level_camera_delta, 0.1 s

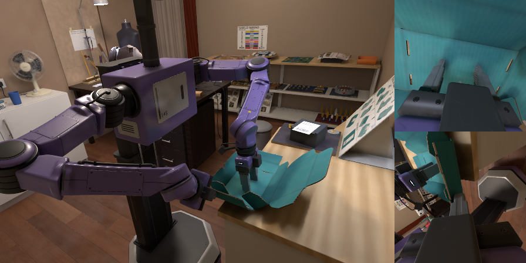R 6 484 554, 38 71 59, -39 70 -60, 0. L 153 557 688, 12 99 -8, -55 0 -84, 60. Base. Camera 573, -3 44 90, 100 7 0

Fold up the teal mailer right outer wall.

R529476532500500500500 L500506500500500500501 B500500500
